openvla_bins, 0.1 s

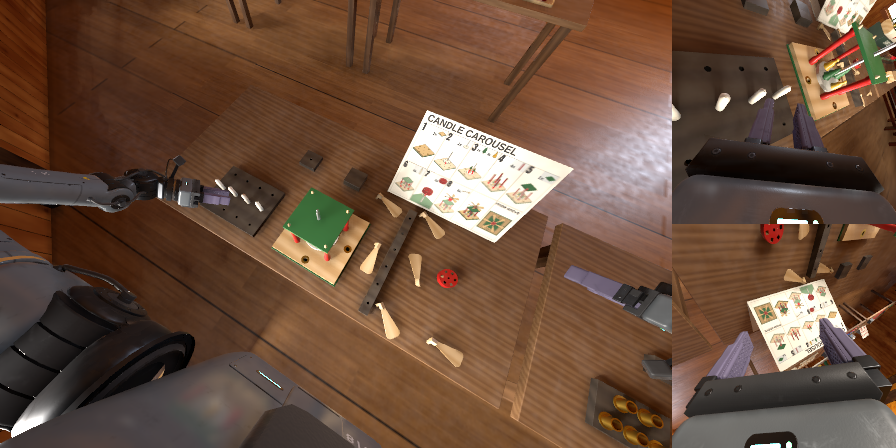R 517 117 460, -26 -30 92, -86 -35 -36, 94. L -362 -87 731, 81 10 57, 43 55 -71, 29. Base. Head 30 69. Camera 772, 0 -36 -93

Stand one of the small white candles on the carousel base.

142 132 126 133 136 128 255 117 125 131 140 121 130 80 128 128 128 128 128
